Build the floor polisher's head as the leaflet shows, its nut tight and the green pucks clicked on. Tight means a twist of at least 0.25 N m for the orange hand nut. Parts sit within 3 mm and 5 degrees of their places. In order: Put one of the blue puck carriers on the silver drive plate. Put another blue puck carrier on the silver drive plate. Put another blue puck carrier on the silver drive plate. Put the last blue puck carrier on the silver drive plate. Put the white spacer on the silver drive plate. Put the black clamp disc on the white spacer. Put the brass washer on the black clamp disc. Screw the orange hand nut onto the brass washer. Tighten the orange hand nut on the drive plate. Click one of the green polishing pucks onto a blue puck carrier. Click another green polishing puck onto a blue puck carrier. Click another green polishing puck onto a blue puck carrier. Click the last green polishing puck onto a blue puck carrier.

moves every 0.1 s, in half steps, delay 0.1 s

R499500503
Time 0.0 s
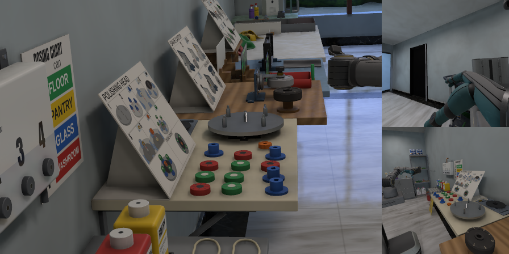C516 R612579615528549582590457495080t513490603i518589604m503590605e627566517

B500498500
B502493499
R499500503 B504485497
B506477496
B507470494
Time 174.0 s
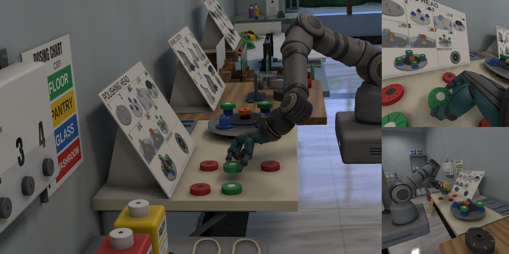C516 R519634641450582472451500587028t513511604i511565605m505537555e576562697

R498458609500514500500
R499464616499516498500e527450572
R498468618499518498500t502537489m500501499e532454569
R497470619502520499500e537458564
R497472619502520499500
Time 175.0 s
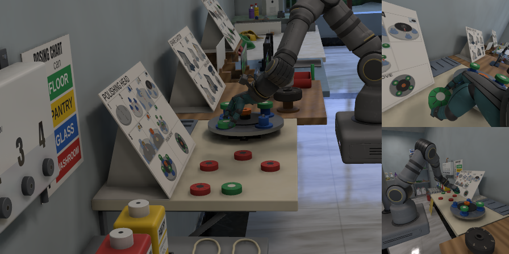C516 R519622692444582486477501597028t513510605i511565605m505538553e595541723

R497484619502518499500t502536489i506464487m500500499e545480530
R497490612500516500500
R498492602500512500500
R498498586500508500500
R498504570500506500500
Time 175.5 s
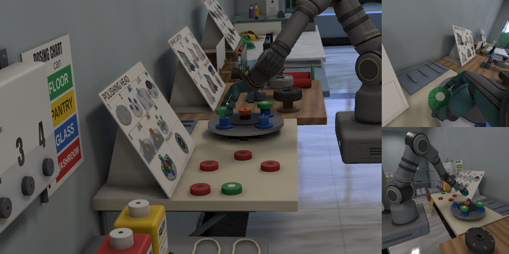C516 R518620716443582492488501599028t510511604i515565605m505538552e605537728

R498508549
R500510528502504499500t507536489i503463486
R499510514
hold
hold
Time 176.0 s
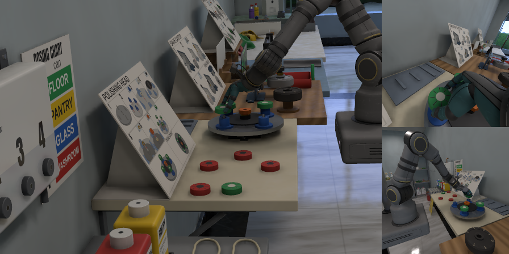C516 R518622723443582494490500599028t513510605i512565605m505538552e605538729

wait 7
R500500500
hold
hold
R501504502498498501500
R503506501499498503500t502537489
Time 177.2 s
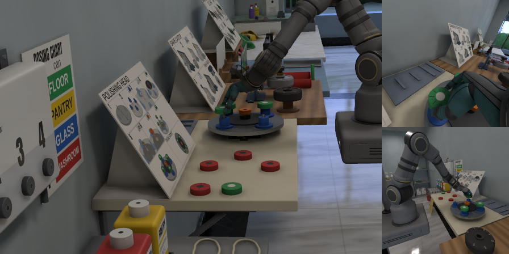C516 R518622723443582494490500599028t514510605i512565605m505538552e605538729

R503506501
R503506501
R501510502
R501514502
R500516500
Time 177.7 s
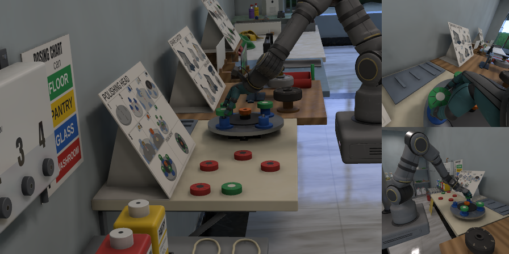C516 R519624723442581494489500599028t513510605i512565605m505538552e604538730

R500516500
R500514500
R500514500
R500514500
R500518500
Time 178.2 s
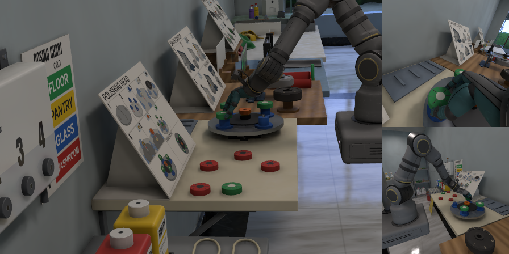C516 R519627723442581494489500599028t514510605i512565605m505538552e602540731

R498520501
R497522499t500537489
R497522499t501536489
R497518499
R495510499
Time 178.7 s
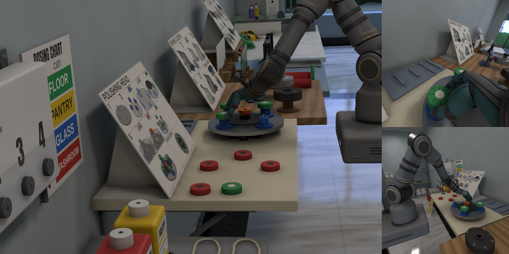C516 R519628723441581494489499599028t516511604i512565605m505538552e601540731

R495502499
R495496499
R496492500
R496492500
hold
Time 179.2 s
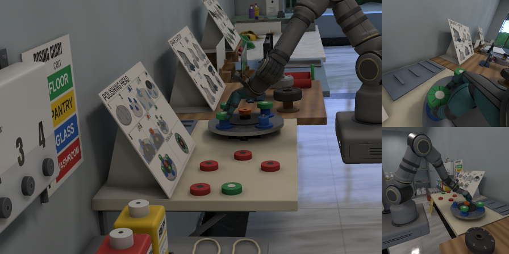C516 R519627723442581494489500599028t514511604i511565605m505538552e602539730

hold
R497496499t503528494i505472492
Rt501510499i502490499
R497490499t500499500i500501500
R498480497t500499500e509494500
R498466485t500499500i500501500e518488492
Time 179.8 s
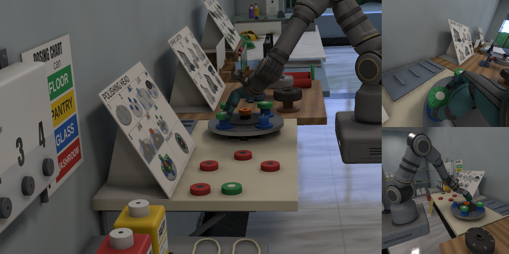C516 R519626723442581494489500599031t513509605i511568605m505538552e603539730

R502456471500496500500t501498500i500501500e522484483
R502458443500492500500t500494500i500503500m500500502
R506466421500488500500t500491500i501509500m500499505
R504478399500482500500t499489500i501513500m500498506
R506488389500476500500t500487499i502515499m500499506
